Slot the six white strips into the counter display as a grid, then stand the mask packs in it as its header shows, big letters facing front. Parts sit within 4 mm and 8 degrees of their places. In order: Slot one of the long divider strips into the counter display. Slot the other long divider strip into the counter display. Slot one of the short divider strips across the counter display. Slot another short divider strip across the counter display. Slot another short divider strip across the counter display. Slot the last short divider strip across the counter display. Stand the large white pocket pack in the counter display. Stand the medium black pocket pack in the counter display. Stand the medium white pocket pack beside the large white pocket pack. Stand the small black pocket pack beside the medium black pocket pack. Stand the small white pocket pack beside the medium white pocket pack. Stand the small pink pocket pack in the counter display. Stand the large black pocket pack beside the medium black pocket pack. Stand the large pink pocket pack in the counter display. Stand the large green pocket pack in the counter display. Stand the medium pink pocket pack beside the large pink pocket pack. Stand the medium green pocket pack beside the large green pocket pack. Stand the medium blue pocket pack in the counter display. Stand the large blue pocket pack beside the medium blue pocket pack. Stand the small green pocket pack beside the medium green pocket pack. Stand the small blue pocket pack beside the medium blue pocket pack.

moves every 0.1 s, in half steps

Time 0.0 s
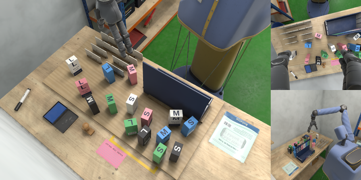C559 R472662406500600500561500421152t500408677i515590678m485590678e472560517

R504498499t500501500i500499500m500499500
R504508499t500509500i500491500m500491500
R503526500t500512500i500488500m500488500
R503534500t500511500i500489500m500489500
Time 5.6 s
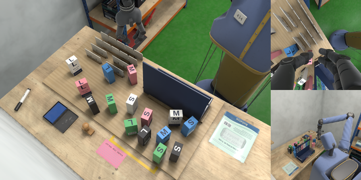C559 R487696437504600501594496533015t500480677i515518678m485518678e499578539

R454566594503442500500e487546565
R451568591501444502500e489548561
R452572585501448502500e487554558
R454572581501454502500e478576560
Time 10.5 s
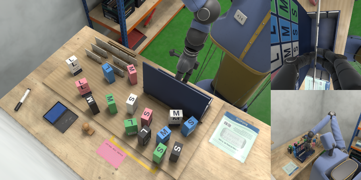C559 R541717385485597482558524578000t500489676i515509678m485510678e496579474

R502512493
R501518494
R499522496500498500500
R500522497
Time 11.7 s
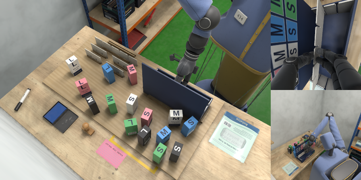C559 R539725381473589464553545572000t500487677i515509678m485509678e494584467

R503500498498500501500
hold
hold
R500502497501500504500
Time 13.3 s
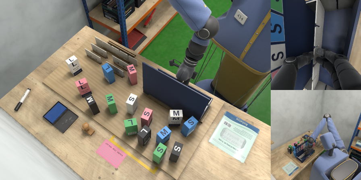C559 R539734381472590466552544573002t500486677i515510677m485510677e493590459

Rt500497499i500503500m500503500
Rt500496499i500504500m500504500
R502498499i500505500m500505500
Rt500498500i500505501m500505500
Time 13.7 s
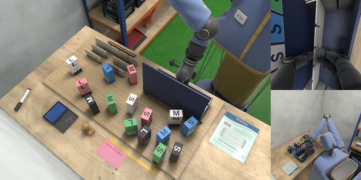C559 R538734381472589465552545573010t500482677i515514677m485514678e493590459

Ri500503501m500503500
R503496500i500501501m500501501
hold
R503494500
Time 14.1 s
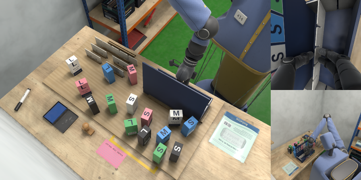C559 R538734381472589465552545573013t500482677i515517678m485517678e493590459

R504492499
R506486501e508490507
R504478502
R504470502
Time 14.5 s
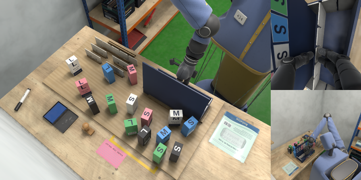C559 R538731381471589465552545573013t500482677i515517678m485517678e495587461

R505468504
R504478502
hold
hold
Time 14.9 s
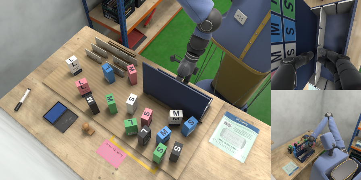C559 R539727382472589465552545573013t500482677i515517678m485517678e495584464

hold
R504474502t500499500i500501500m500501500
R502448509503500498500
R492424529508502494500e504460590
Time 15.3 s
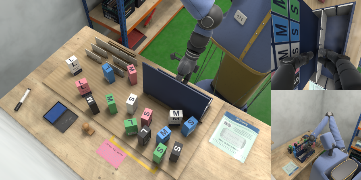C559 R539722382472590466552544573014t500481677i515517678m485517679e496581468

R479414552511502491500i500501500e501462626
R466424574513500490500e488484651
R451446591516500488500e477508660
R439466598517500487500e476524655
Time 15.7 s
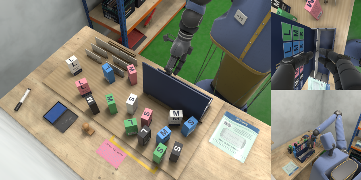C559 R531706398479594475556533576015t500481677i515518678m485518679e495576499

R433482597519500485500e479536643
R429496595519500485500e481544626
R423504593519500485500e484546611
R417510589519502485500e487548594
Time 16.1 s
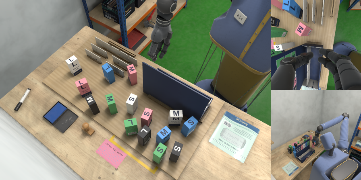C559 R515705420490599487558516580015t500481677i515518678m485518679e491585528

R413516587519502488500e490548579
R410522583519500488500e492544562
R409526578517500489500e492540549
R405530573515502493500e491538540
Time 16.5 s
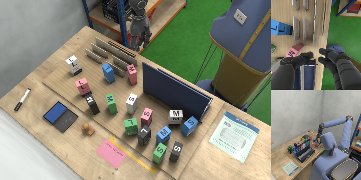C559 R495710438501600499559500581015t500481677i515518678m485518679e489594544

R403534570512500496500e491538537
R402538563e492540539
R404540559e493542536
R416538548e492536526
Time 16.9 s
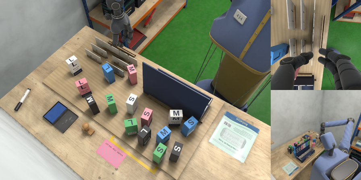C559 R473718452504600504559494581015t500481677i515518678m485518679e488603552

R433538534e490530513
R458532520
R479524509
R492512503
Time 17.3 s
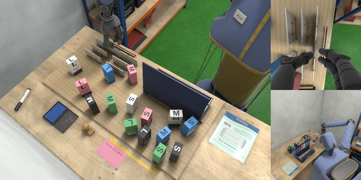C559 R462725457504600504559494581015t500481677i515518678m485518679e486607554

hold
hold
R503498500
R503502500
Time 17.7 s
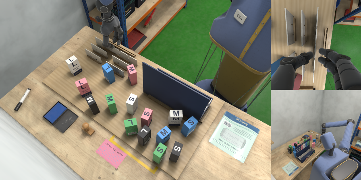C559 R462726457503600505559495581015t500481677i515518678m485518679e486608554

R503516500
R503532500500502500500t500504500i500495500m500495500
R502532499t500505500m500494500
R503524498t500505500i500495500m500494500
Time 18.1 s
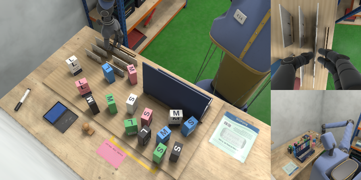C559 R461732457503600505560494580009t500483677i515515678m485515679e484611553

R504512499t500505500i500494500m500494500
Rt500505500i500494500m500494500
Rt500505500i500494500
Rt500503499i500498499m500497498
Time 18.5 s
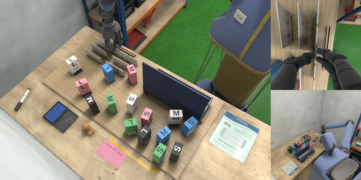C559 R462734457503600505560494580000t500487677i515510679m485510679e484612553

Rt500507496i500495497m500493496
Rt500512493i500491495m500490494
R503492500t500513493m500489495
R504470499t500513494i500491496e507488502
R509446495e512476503
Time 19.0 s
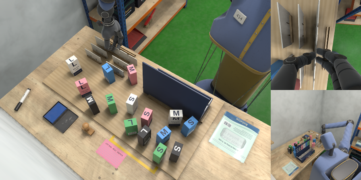C559 R462731457503600505560495580000t500489676i515509678m485509678e485610554

R535422480e515466496
R565414463e516456485
R588426447e511454469
R601444434e504458454
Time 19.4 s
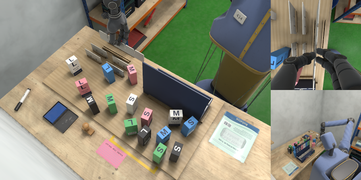C559 R474715450502600504560495580000t500489676i515509678m485509678e488600550

R605460426e501460439
R607472422e498464426
R609480418500500497500e495468418
R608484417e497470411
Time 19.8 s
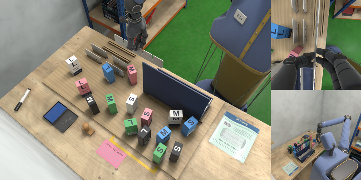C559 R497709434502600505560495580000t500489676i515509678m485509678e489590533

R606490415500498497500e498474406
R604492412e499478397
R601498409e501482393
R599502406e503486389
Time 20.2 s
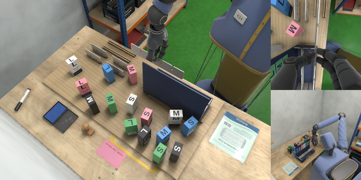C559 R519707415502600506559494580000t500489676i515509678m485509678e490582509

R598506404e506492384
R593512405e508500383
R579518413e508508395
R563522428e505514412
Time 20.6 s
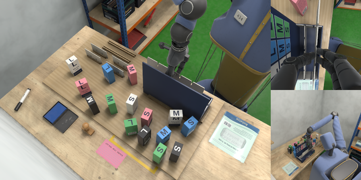C559 R538710395502600506559494580000t500489676i515509678m485509678e494580482

R542524453e499518440
R523522474498500497500e494518469
R510512490
hold
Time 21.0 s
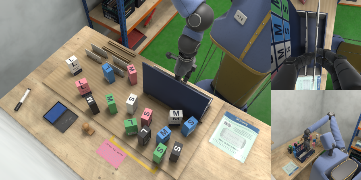C559 R544715388503600506559493580000t500489676i515509678m485509678e494582472

R504498499
hold
hold
hold
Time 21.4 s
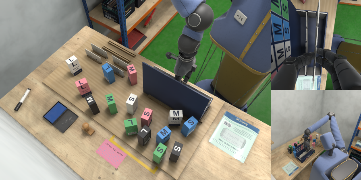C559 R544715388504600505559493580000t500489676i515509678m485509678e494583472

R502504499503500500500
R503510500
R503514500
R503514500
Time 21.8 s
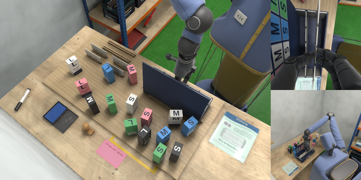C559 R544717388504600507559492580000t500489676i515509678m485509678e494584470

R503516500
R503518500
R502522499
R503522498
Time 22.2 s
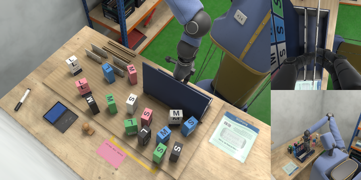C559 R544722388504600507559492580000t500489676i515509678m485509678e492587468

R504514499
hold
R503498500
hold
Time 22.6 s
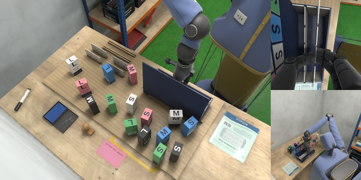C559 R544724388504600507559492580000t500489676i515509678m485509678e491588467

hold
R503502500
R503506500
R503512500
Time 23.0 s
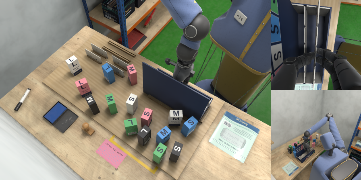C559 R544725388504600507559493580000t500489676i515509678m485509678e491589467

R503518500
R503520500e495512491
R503522500
R503522500
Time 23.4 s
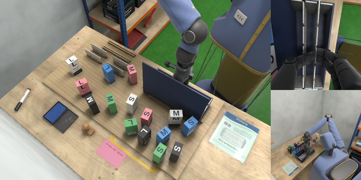C559 R544730388504600507559492580000t500489676i515509678m485509678e490591465

R503520500
R503512500
R503506500t500510496i500493497m500492497
Rt500503499i500498499m500497499
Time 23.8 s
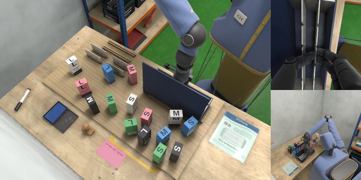C559 R544733388504600507559492580000t500489676i515509678m485509678e489594464

Rt500499500i500501500m500501500
Rt500498500i500502500m500502500
Rt500497500i500503500m500503500
Rt500496500i500504500m500504500
hold
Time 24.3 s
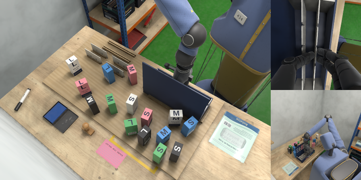C559 R544733388504600507559492580006t500484676i515513678m485513678e489594464

Ri500504500m500504500
Rt500499500
Rt500499500
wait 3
R503496500
